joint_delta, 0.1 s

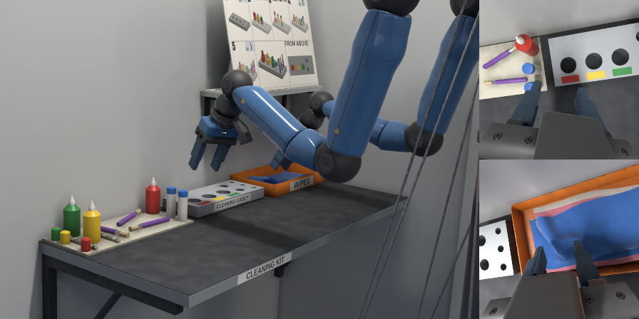R joints 0 9 97 8 -76 2, 599 -185 77, 50 14 -86, 1 -99 -16, 44. L joints -2 9 112 -1 -97 -16, 553 203 142, 40 1 -92, -28 -95 -13, 54. Torso joints 687. Base. Camera -567 1476 517, 61 -77 -21, -78 -63 5

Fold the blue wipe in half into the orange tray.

R492516467513525414500 L542517475519515536500 B500500500
